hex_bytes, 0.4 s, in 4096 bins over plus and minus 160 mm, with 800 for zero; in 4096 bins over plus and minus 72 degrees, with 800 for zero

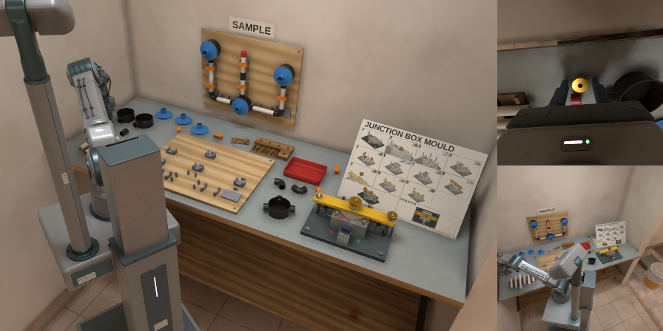R -603 1001 1677, 1 100 -1, 42 0 91, 45. Base. Camera 1868, 2 58 81, 100 -4 0

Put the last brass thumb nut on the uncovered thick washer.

8007FF803800800800CBF800800800
